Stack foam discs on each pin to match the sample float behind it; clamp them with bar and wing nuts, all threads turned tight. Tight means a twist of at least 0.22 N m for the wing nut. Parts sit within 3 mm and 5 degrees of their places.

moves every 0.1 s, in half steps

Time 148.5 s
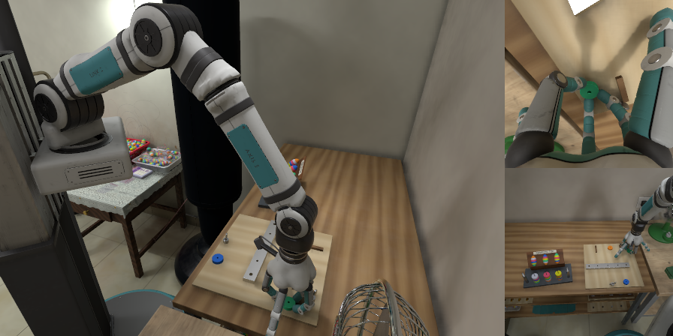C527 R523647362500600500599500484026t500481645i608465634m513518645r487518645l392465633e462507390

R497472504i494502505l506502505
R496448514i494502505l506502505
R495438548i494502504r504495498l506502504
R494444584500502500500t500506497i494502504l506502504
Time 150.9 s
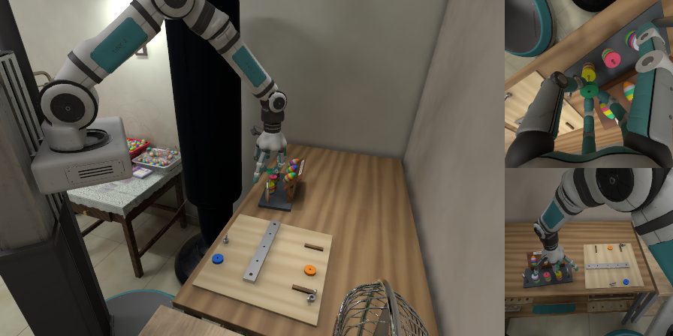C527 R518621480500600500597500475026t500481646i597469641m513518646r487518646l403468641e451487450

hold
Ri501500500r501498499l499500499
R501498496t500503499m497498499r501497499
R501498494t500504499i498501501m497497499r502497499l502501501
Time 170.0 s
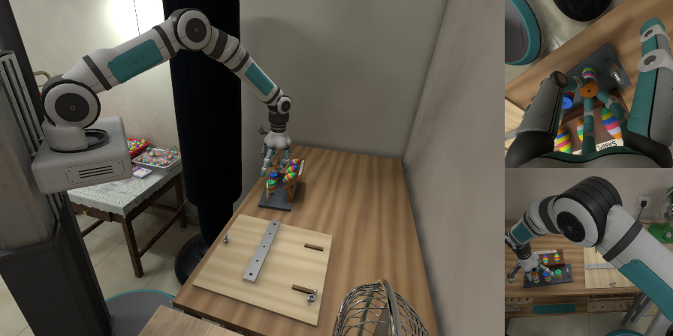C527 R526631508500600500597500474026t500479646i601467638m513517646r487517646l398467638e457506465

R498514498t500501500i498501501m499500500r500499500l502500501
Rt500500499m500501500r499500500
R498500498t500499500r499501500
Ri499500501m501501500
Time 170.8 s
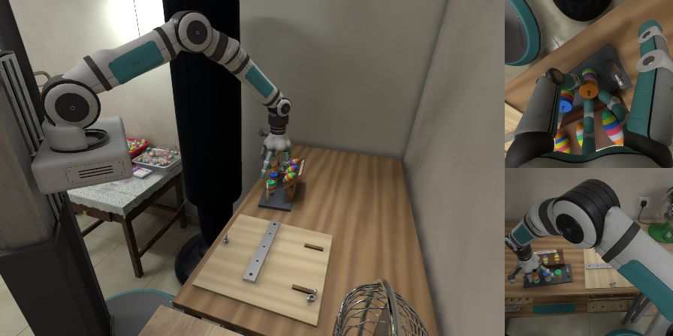C527 R526633508500600500597500475035t500475646i599468640m514521646r485521646l400467639e458507465

R498462498i509497494m501501501l492498494
R497444490t500496501i510497492m503503501r498503501l490497493
R496436473500502500500t500493500i508497493m505506500r496506500l491497493
R492446444t500493500r496506500l494498495
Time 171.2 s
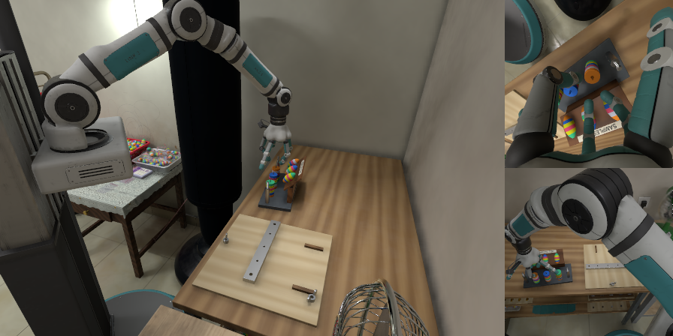C527 R526621505500600500597500474045t500469646i610464632m518525646r482524647l389464631e455500463

R486470409500502500500i504499497m503504500
R483492387500504500500r498502500
R481498376i501500499l499500499
R479498374500504500500
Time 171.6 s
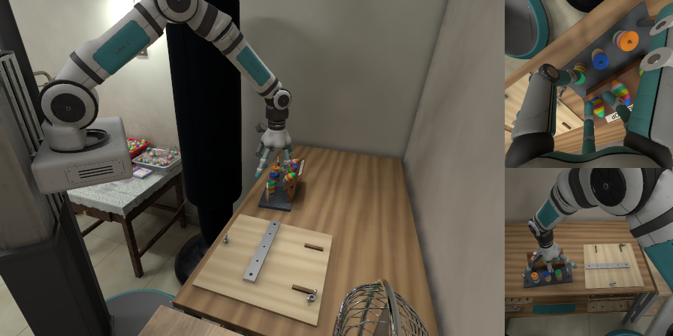C527 R522619480501600501596500472051t500466646i612464630m519527646r480527646l388464630e452489451

R479498374
R479502374498504502500
R479506374498504502500
R481512376498504500500
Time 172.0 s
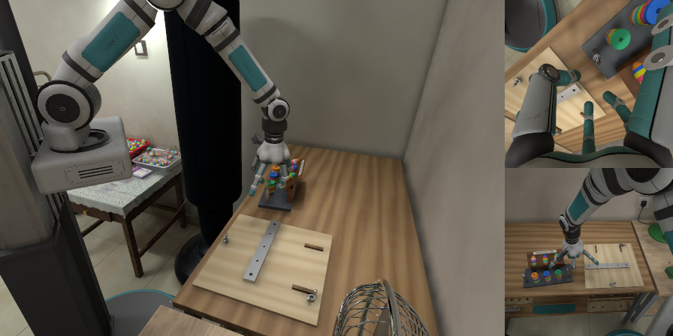C527 R518621453500600501595500469051t500466646i612464629m519527646r480527646l387464629e451483439

R481520376500504500500
R478528378
R480534380498504500500
R479540386498504500500
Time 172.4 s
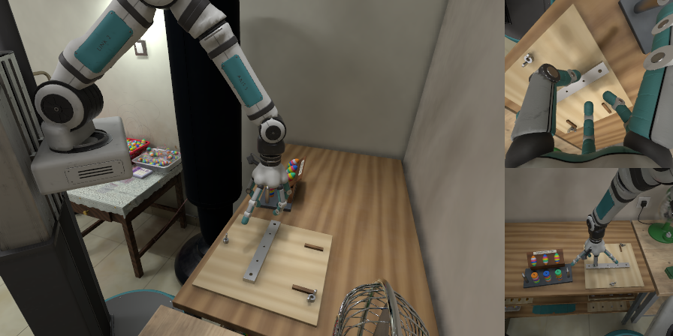C527 R514627427500600501594500466051t500466646i612464629m519527646r480527646l387464629e452482426

R481546390
R483546407498502500500
R487536432
R494522459498502500500
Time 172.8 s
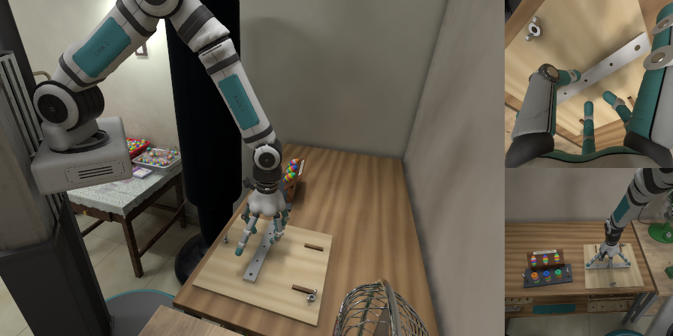C527 R511636409500600501594500465051t500466646i612464629m519527646r480527646l387464629e456487416

R496508483
hold
hold
R498498500
hold
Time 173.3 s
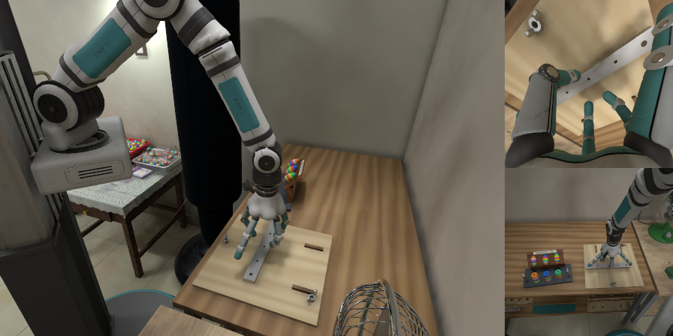C527 R511637408500600500594500465051t500466646i612464629m519527646r480527646l387464629e457488415

R498498502
R498498502
hold
hold
R498518500
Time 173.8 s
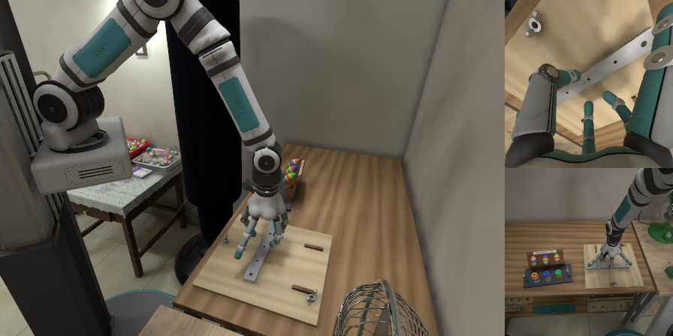C527 R511637408500600500594500465051t500466646i612464629m519527646r480527646l387464629e457488415

R498538500
R500542500
R500534500
R498522500
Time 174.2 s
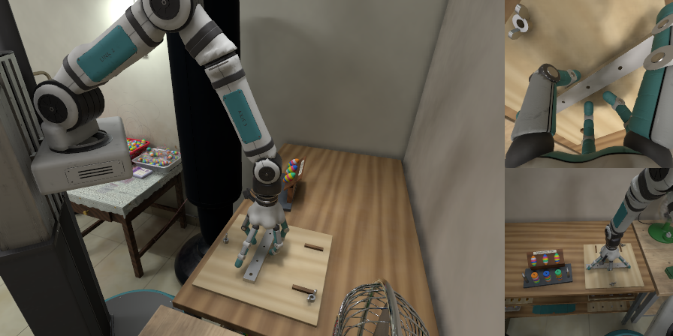C527 R511645408500600500594500465051t500466646i612464629m519527646r480527646l387464629e461493414

R496512499
hold
hold
Rt500501500m499499500r501499500
Rt500505500m497496500r503496500
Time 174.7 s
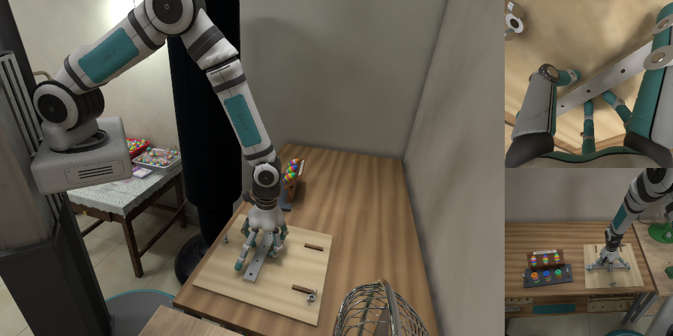C527 R511647408500600500594500465050t500467646i612464629m519527646r480527646l387464629e462495414

Rt500508500m495493500r505493500
Rt500510500m494491500r506492500
Rt500511500m494491500r507491500
Rt500507500m497495500r504495500
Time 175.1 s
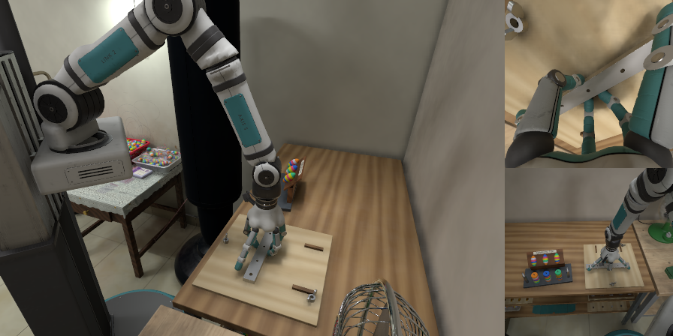C527 R511647408500600500594500465033t500476648i612464629m514520648r486520648l387464629e462495414

R498500500t500506496i498501502m497495496r503495496l502501502
Rt500514491i494502505m492489492r507489492l506502505
Rt500519487m490485489r510485489
Ri494502505m491486491r508486491l506502505
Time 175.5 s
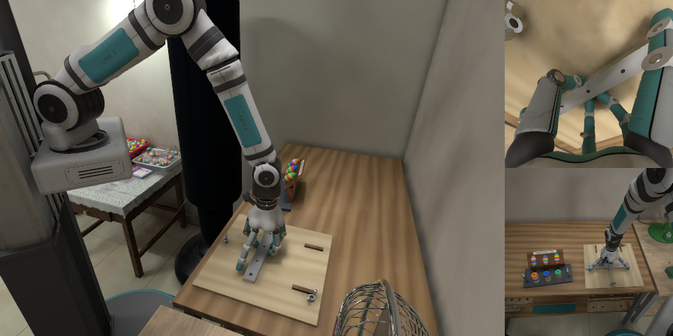C527 R511647408500600500594500465030t500477646i607465634m512519645r488519645l392465634e462495414

Rt500520489i494502505m492484492r508485492l506502505
Ri494502505l506502505
Ri494502504m493484492r507485492l506502504
Ri494502504l507502504
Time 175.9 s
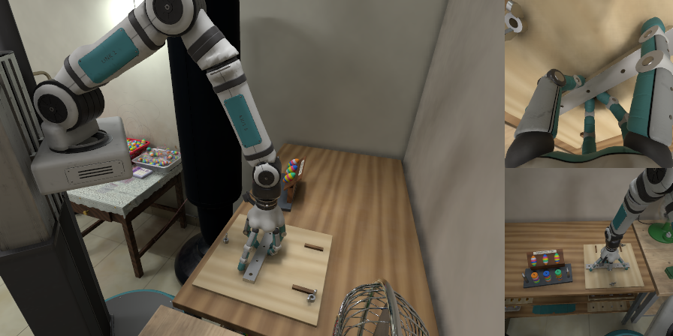C527 R511647408500600500594500465029t500477646i600468639m511519646r488519645l400468639e462495414

Ri493502504m494484492r506484492l507502504
R498482502i493502504l507502504
R499458504i493502504l507502504
R503436525
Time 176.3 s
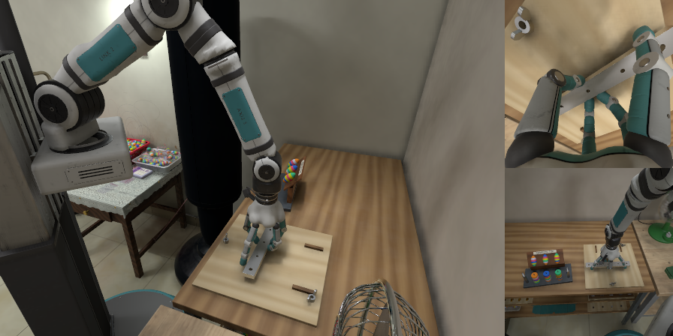C527 R511642409500600500594500465029t500476646i593470644m512519646r488519645l408470644e460492414

R508422562500498500500t500521488i496501502m495484491r505485492l504501502
R511422592500496500500
R513430609500496500500
R514440617502496500500
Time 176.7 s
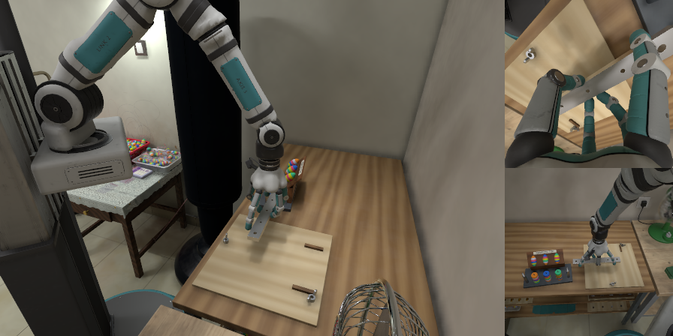C527 R513628426500600500594499467029t500476646i590471645m512518645r488518645l410471645e453483425

R518448622502496500500i499500500m496484492r505484492
R517460624500496500500
R519472628500496500500
R518484630502494500500
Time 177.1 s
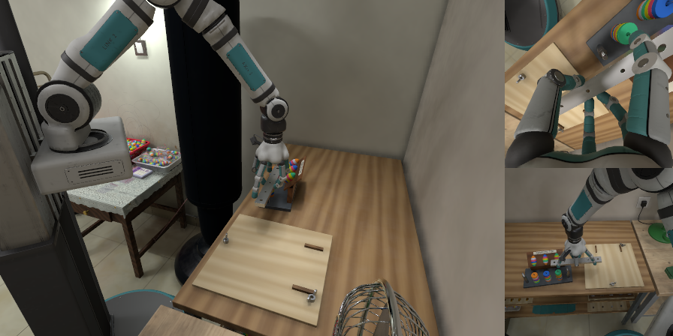C527 R517619454500600499595499469029t500476646i589471645m512518645r488518645l410471645e450482438

R518496630502494500500m497483492r504484492
R517504625502496500500
R517508624502496500500
R514506607r503483492
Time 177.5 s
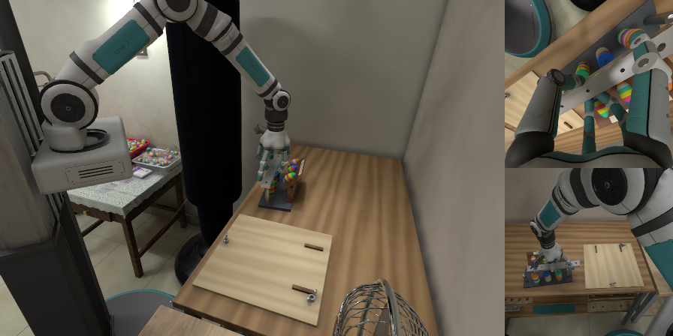C527 R522621485500600499596500473029t500476646i589471645m512518645r488518645l410471645e452489451

R509504578502498498500
R506500545502498498500
R504498517
hold
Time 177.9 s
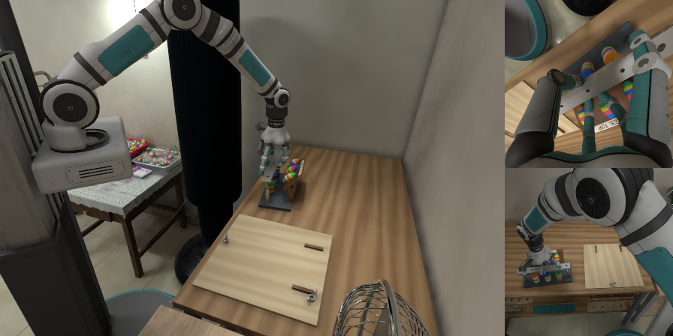C527 R523621494500600500597500474029t500476646i589471645m512518645r488518645l410471645e453493457

R499496496m498483492r502483493
hold
R498498498
R501504496
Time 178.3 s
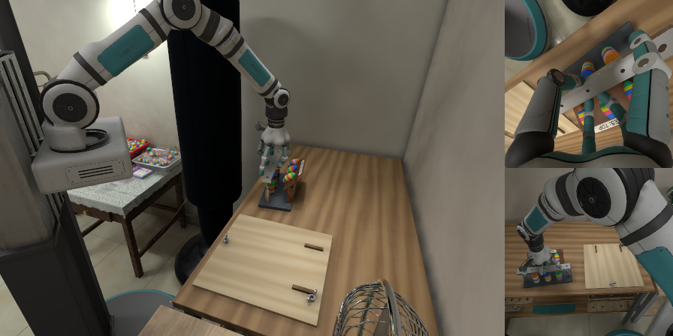C527 R523622494500600500597500474029t500476646i589471645m512518645r487518646l410471645e453493457

R501506496
R501506496
R500506498
R498506498
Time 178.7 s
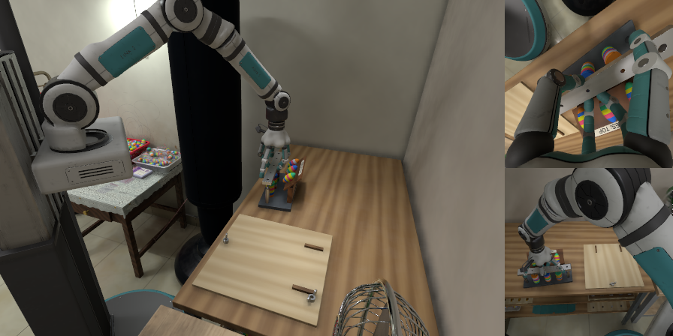C527 R523624494500600500597500474029t500476646i589471645m512518645r487518646l410471645e454495457

R498506498m499483493r501483493
R498508498
R498508498
R498506498
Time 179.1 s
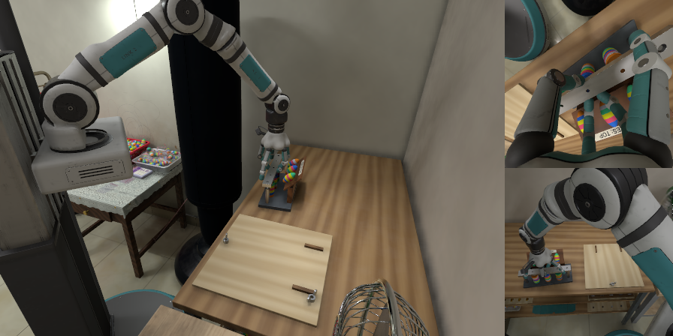C527 R523626494500600500597500474029t500476646i589471645m513518646r487518646l410471645e455496457

R498506498
R498506498
R498506498m500482492r500483492
R500506498
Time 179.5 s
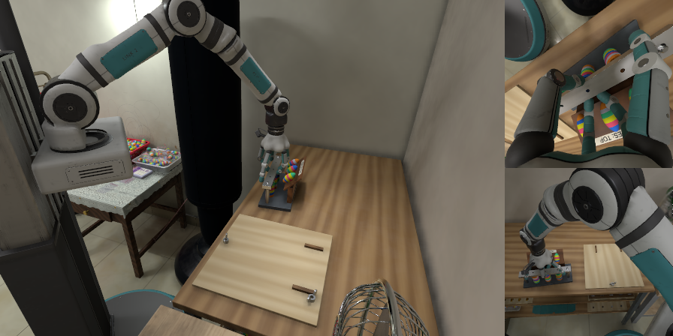C527 R523628494500600500597500474029t500476646i589471645m513518646r487518646l410471645e456497458

R500506498
R499508496
R499506496t500512495m498492497r501493497
R498502498t500501500m499500500r500500501
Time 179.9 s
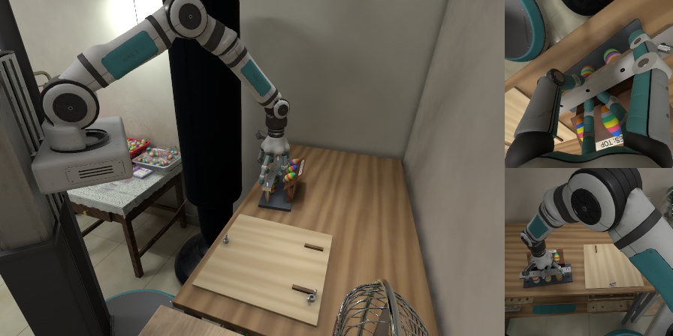C527 R523630493500600500597500474030t500475646i589471645m513518646r487518646l410471645e456498458

Rt500499500m501500500r500501500
Rm501500500r499500500
Rt500500499m502500499r499500499
Rt500499499
Rt500498500m503502500r497502500
Rt500497500m503502500r497502500
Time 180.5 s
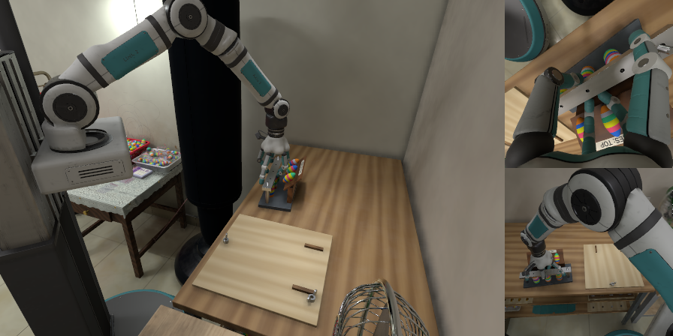C527 R523630494500600500597500474035t500473646i589471645m514520646r486520646l410471645e456498458

Rt500499500
Ri508498496m501502500r499502500l492498496
Ri513496492l487496492
Ri513496492m501502501r499501501l484495489
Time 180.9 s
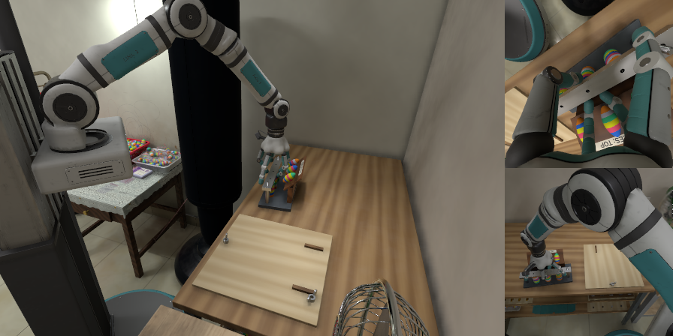C527 R523630494500600500597500474040t500471646i593470643m516522646r484522646l407470643e456498458

Ri512496492r499501501l487496491
Ri509497494l490497493
Ri507498495l493498494
Ri507498495
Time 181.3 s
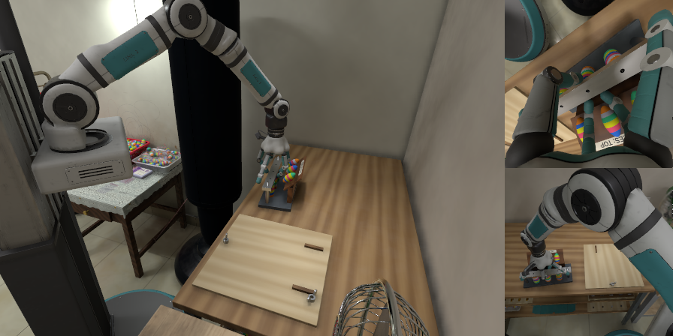C527 R523630494500600500597500474041t500471646i608465633m517523647r483523647l389464631e456498458

R498494498l498499498
R498472498l498499498
R499448496t500501500m499499500r501498500l496498496
R494434485t500504500m497496500r503496500l498499498
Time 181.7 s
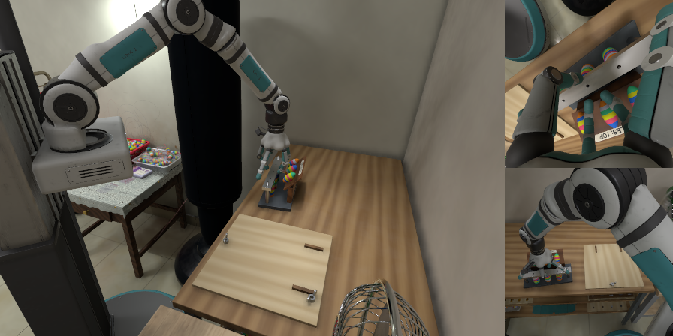C527 R523625493501600500597500474041t500472646i612464630m517523647r483523647l389464631e454495457

R484434470500498500500r503496500
R468456439500496500500t500504501m497496500r503496500
R452484411500496502500t500501500m499499499r501499499
R444506393500494502500t500506498i498500501m497495498r504495498l501501501
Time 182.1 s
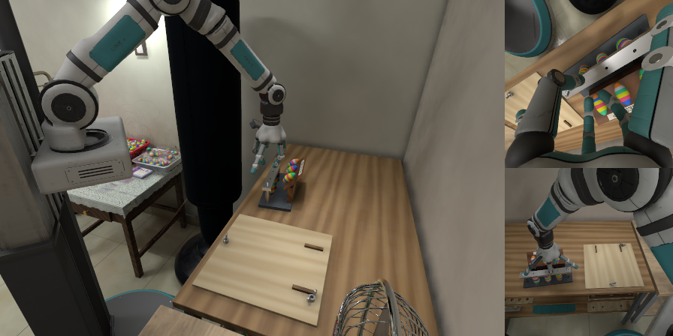C527 R516616481500600500597500476031t500476647i612464630m514519647r486519647l387463629e448484450

R441518389500494500500t500502500i501500499m499499500r501499500l500500499
R441528389500494500500t500503499i500499500m498498499r502497499l501500500
R440534391t500507497i496501503m496495497r504495497l505501504
R440538391498494502500t500499501i501500500m500500501r499501501l499500499
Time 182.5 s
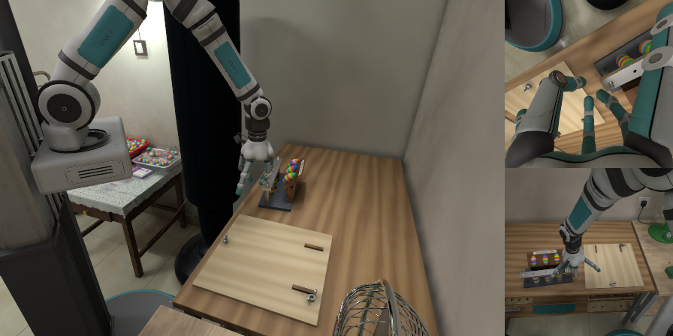C527 R504622458500600501598500480023t500481645i612463630m512516645r489515645l389464630e445477439

R440538391498494500500
R440540391500494500500
R440538393500494500500
R442538395498494500500m501501500
